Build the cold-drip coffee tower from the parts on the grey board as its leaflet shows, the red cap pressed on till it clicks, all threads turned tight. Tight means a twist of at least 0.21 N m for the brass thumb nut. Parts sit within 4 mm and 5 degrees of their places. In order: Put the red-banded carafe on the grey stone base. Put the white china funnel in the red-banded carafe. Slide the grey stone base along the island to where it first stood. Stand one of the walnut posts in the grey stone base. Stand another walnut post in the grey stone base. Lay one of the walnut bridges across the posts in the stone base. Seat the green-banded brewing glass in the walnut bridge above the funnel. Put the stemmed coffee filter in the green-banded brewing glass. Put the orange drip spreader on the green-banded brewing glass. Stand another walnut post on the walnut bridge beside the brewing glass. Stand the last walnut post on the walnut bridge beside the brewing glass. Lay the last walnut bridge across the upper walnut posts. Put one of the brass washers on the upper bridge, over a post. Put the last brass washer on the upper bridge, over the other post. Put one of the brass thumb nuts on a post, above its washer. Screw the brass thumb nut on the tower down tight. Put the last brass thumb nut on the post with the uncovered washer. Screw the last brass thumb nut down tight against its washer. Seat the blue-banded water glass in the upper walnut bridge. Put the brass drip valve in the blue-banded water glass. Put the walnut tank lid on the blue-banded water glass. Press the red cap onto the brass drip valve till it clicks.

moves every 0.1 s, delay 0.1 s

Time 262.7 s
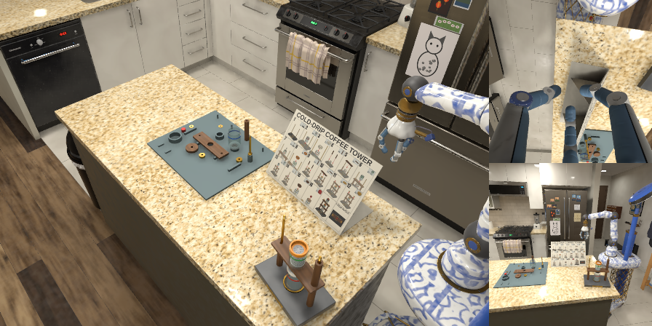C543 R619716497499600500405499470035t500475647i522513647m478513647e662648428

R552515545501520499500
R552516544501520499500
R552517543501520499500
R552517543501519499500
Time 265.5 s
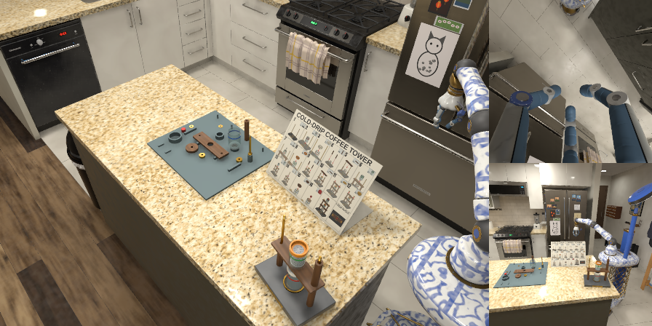C543 R698744575500600500413500549035t500475647i522513647m478513647e683687495

B491460554
B490457557
B490455561
B490453563
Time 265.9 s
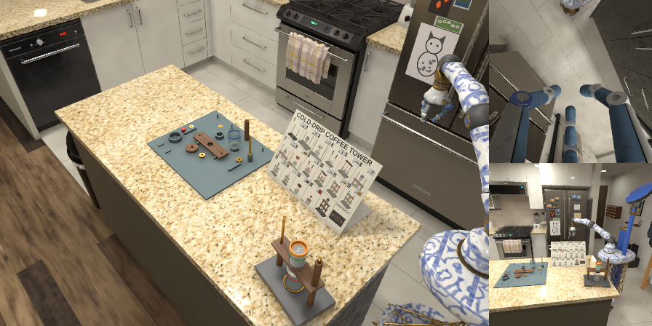C543 R689744584500600500407500537035t500475647i522513647m478513647e684687503

B490452565
B489452565
B489452565
B490453563
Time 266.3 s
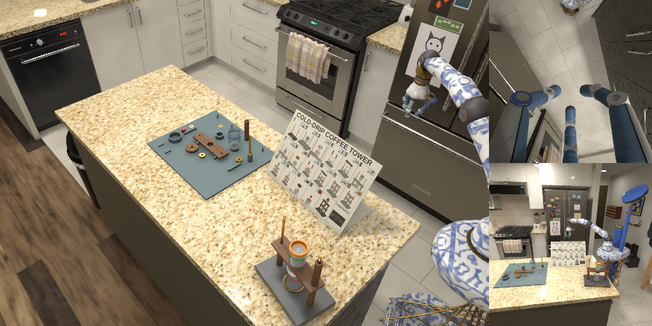C543 R673744593500600500402500519035t500475647i522513647m478513647e684687513

B490454562
B490456559
B491459555
B492463550
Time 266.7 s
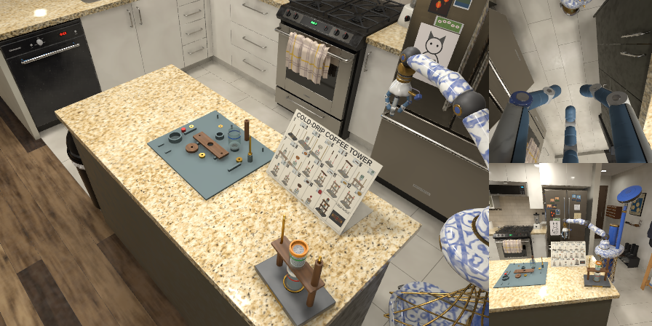C543 R655744599500600500400500499035t500475647i522513647m478513647e682687522

B492467545
B493471539
B494475533
B495481526
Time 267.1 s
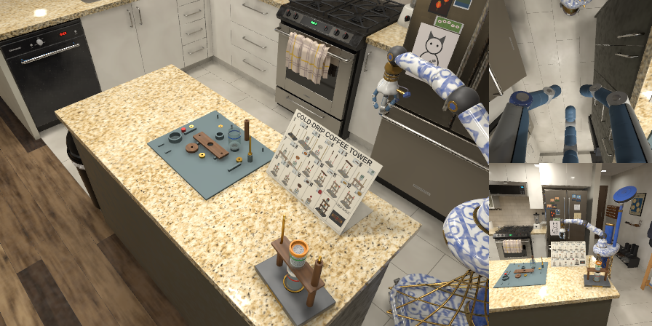C543 R645744602500600500401500487035t500475647i522513647m478513647e679687529

B496486519
R500499499 B498491512
B499496506
B501495505
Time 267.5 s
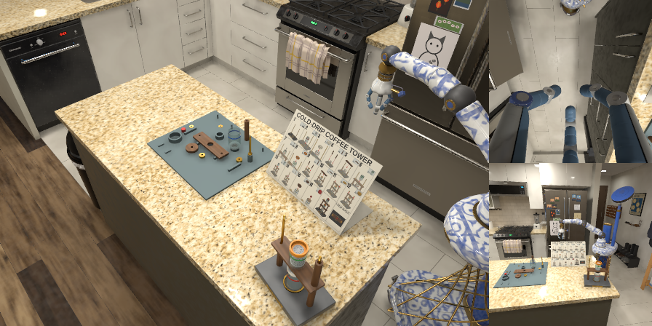C543 R639744602500600500402500481035t500475647i522513647m478513647e678687532

B504489509
B507481517
B510473524
B513465530
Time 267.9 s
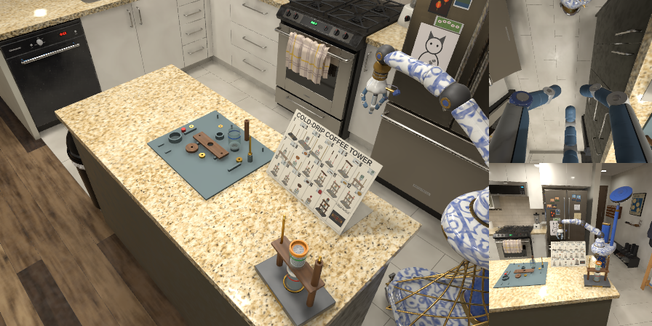C543 R632744605500600500403500477035t500475647i522513647m478513647e675687534

B516459536
B518453542
B521447547
B523442551
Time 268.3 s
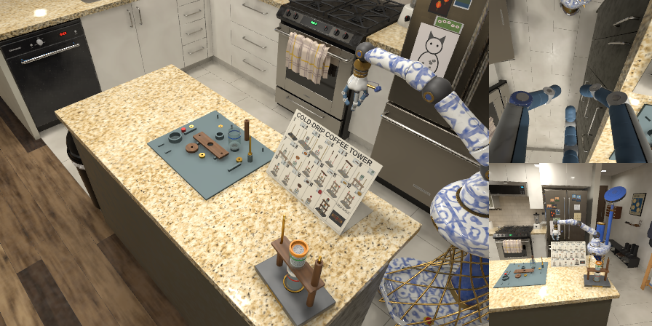C543 R615744610500600500405500468035t500475647i522513647m478513647e663687545

B524439555
B526435558
B527433560
B528432561
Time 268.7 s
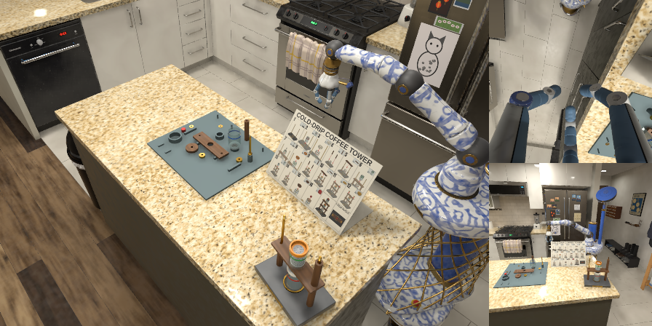C543 R585744615500600500411500454035t500475647i522513647m478513647e643687558

B527432561
B527432560
B526434559
B526436557
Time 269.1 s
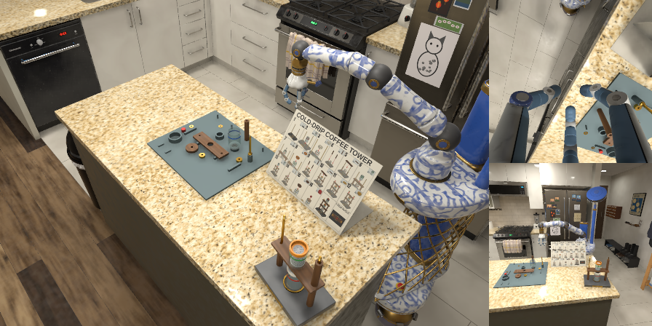C543 R547744615500600500422500437035t500475647i522513647m478513647e618687570

B524440553
B522444549
B519450545
B517456540
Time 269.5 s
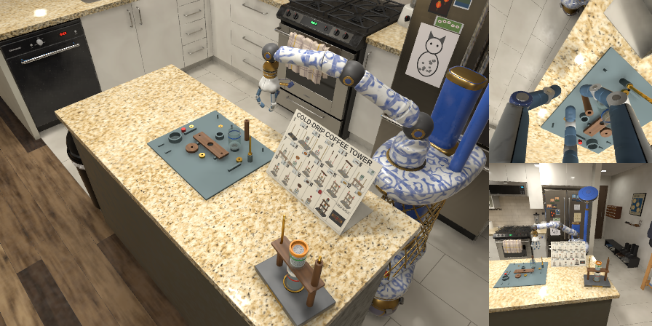C543 R518744610500600500433500426035t500475647i522513647m478513647e595687576

B515462534
B512468527
B508476521
B505484514
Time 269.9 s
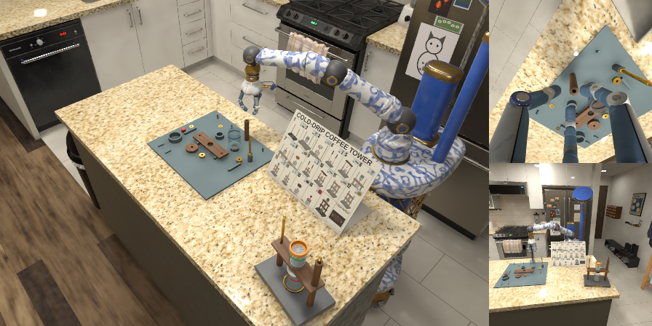C543 R501744604500600500440501420035t500475647i522513647m478513647e579687578

B503492507
hold
hold
hold
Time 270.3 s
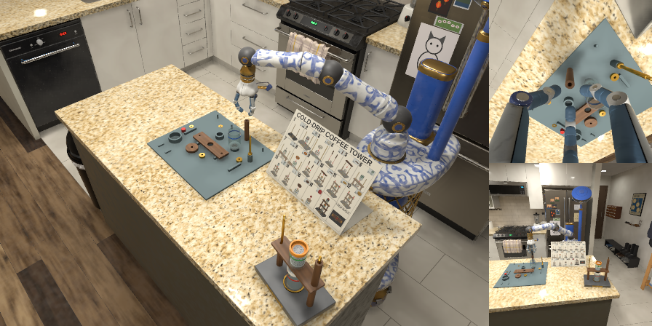C543 R498744603500600500441500419035t500475647i522513647m478513647e575687578

hold
hold
hold
R499506501
R498513502
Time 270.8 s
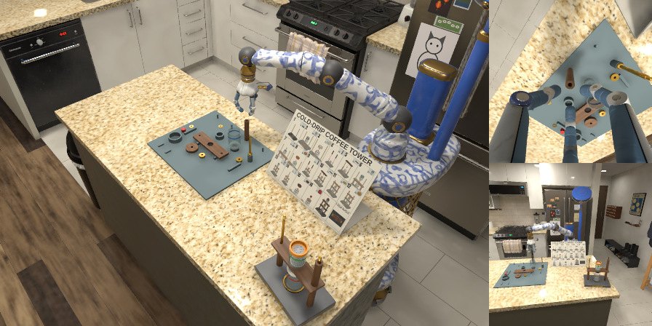C543 R498744603500600500441500419035t500475647i522513647m478513647e575687578

R498516502
R499513501
R500508500
hold
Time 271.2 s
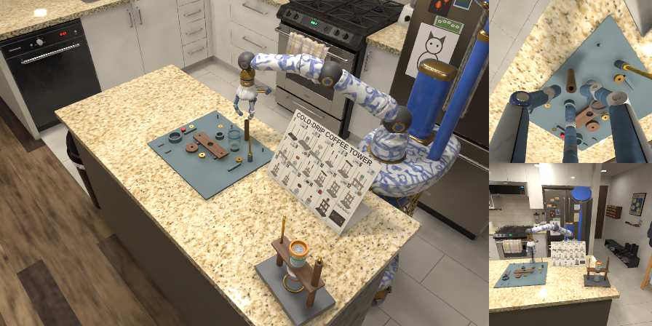C543 R497750603500600500441500419035t500475647i522513647m478513647e575688578

hold
hold
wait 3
R499507500500492501500
R498516499500486501500
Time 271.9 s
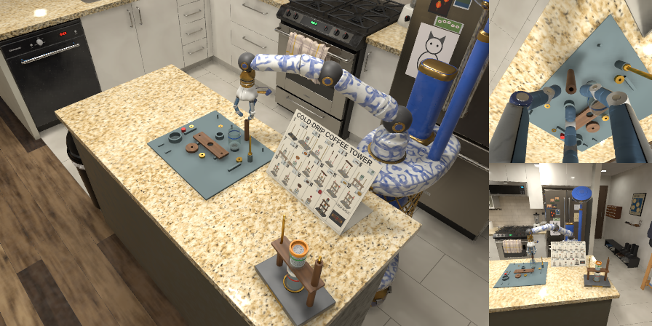C543 R497751603500600500442500418035t500475647i522513647m478513647e575688578

R499521499500489500500
R500523499
R501523500
R500523500t500503500i497498500m503499500
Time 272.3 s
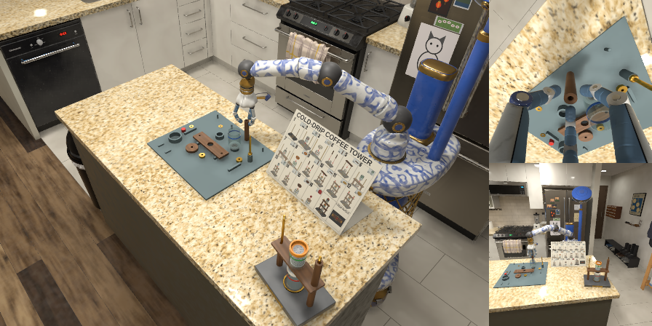C543 R497760603500600500453500412035t500475647i522513647m478513647e574689578

R500521500t500506500i495497500m505497500
R500519500
R500511500t500506500i495497500m505497500
Rt500506500i495497500m505497500
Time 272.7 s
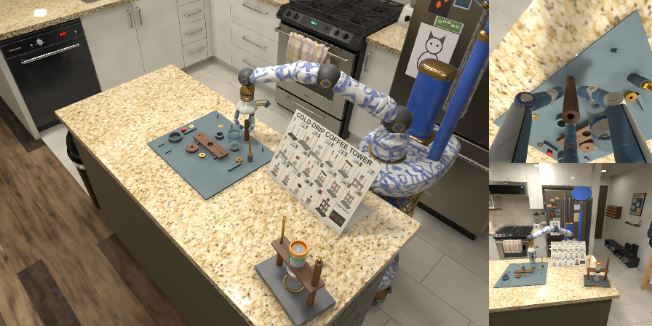C543 R497768603500600500453500412025t500480647i518510647m482511647e573691578

Rt500505500i495497500m505497500
Rt500506500i495497500m505497500
Rt500503498i495497497m504497497
Rt500508496i489494494m510494494
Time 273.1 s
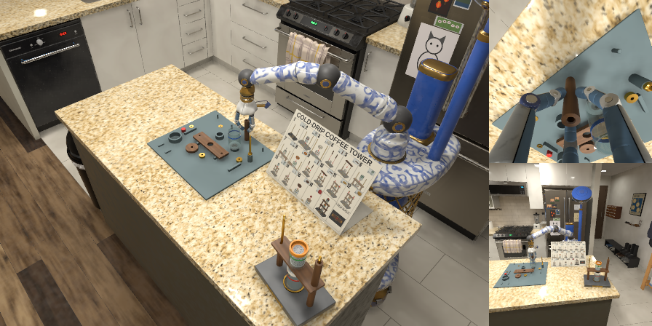C543 R497769603500600500453500412018t500484648i515509648m485509648e573691578

R500499500t500513493i484491490m516491490
R500492500t500514493i484491490m517491490
R500483500m516491491
R501479499i485490491
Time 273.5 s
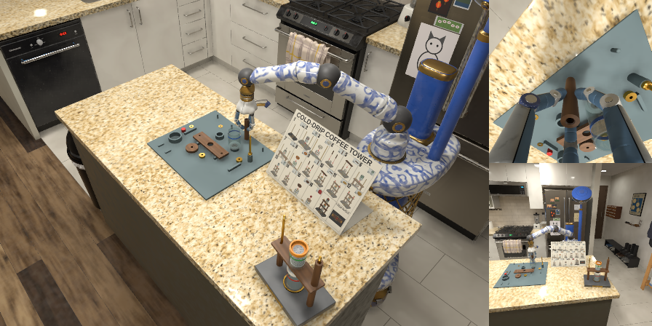C543 R497768603500600500453500412015t500485647i513508646m486509646e573691578

R502479497500499500500
R505479488500497500500
R511479478500494500500
R518475466500490500500
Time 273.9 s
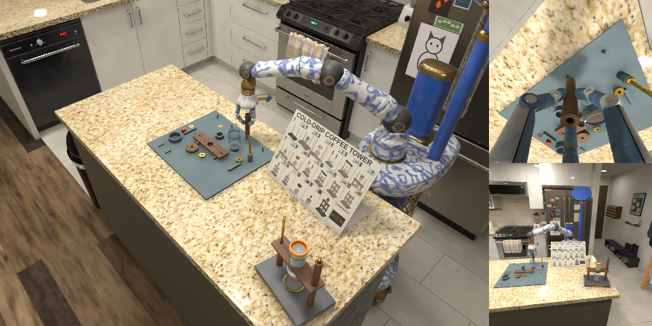C543 R498758600499600500455500410015t500485647i513508646m486509646e575687577

R523470456500486500500
R526467451500484499500
R528467449500482499500
R529468448500481499500
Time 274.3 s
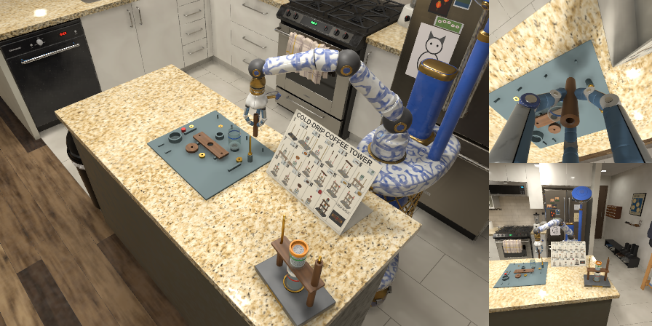C543 R506747584499600500471500404015t500485647i513508646m486509646e586672568

R530469448499480499500
R531470448499479499500
R531470448500479499500
R532471448500478499500
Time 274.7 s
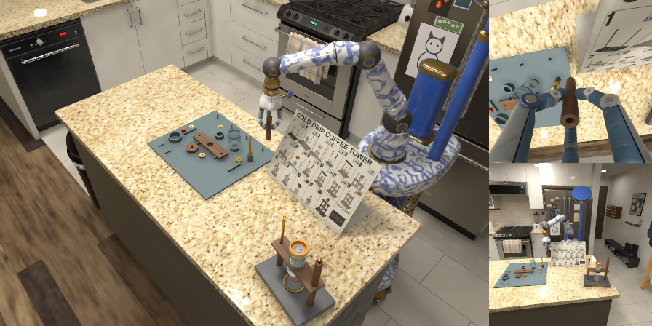C543 R520733560499600500503500400015t500485647i513508646m486509646e600661561

R534473448500478499500
R535475449500477499500i486489491m515490491
R536476449500477499500
R537477449499477499500
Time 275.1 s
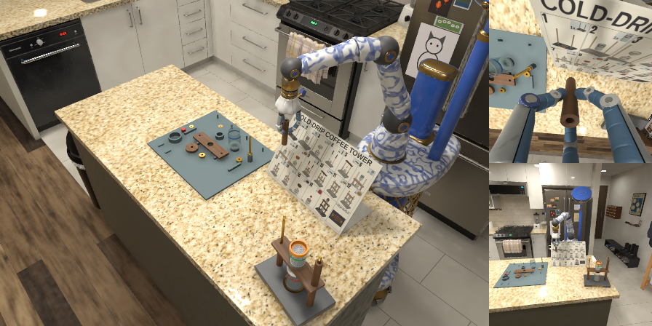C543 R534722538499600500535501406015t500485647i513508646m486508646e612654557

R538478449499478498500
R539479449500479499500
R539480449500479499500
R541480450499480499500
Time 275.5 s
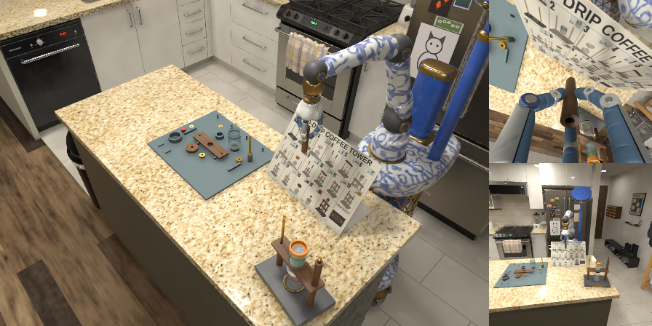C543 R550713517499600500562501421015t500485647i513508646m486508646e621651554

R541480451499481499500
R541479451499483499500
R540478452500485499500
R536478457500487499500
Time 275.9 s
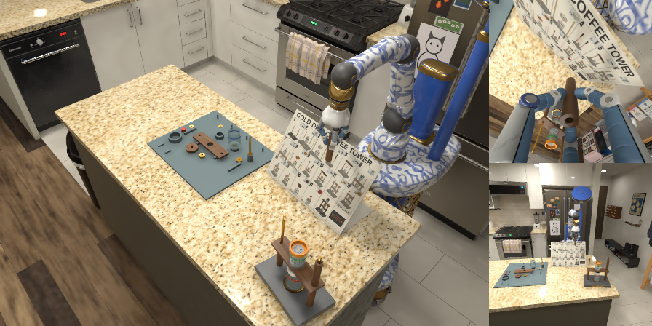C543 R567704496500600500580500440015t500485647i513508646m486508646e626650551

R530478463499490499500m514490491
R522481473499494499500
R515487482499497499500
R508493491
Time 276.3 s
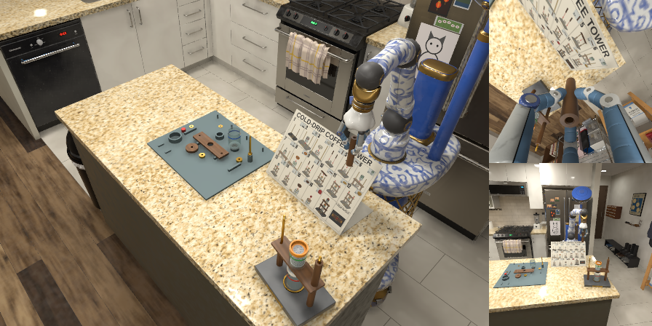C543 R578696482500600500587500451015t500485647i513508646m486508646e626651546

hold
R500499500500500500500
hold
hold
hold
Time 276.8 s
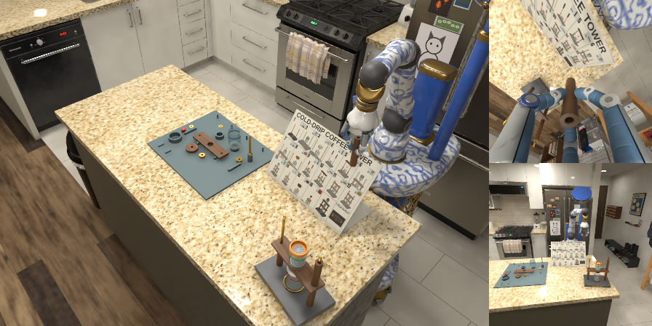C543 R579695481500600499587499451015t500485647i513508646m486508646e625652545

Ri486489491m513490492 B500501499
B499504496
B497508492
B496511488
B495514485
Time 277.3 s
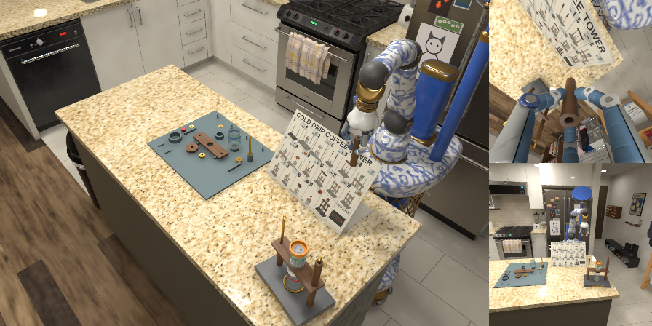C543 R580695481500600499587499450015t500485647i514507646m486508646e626652544

B494517482
B493521479
B492524476
B491527473
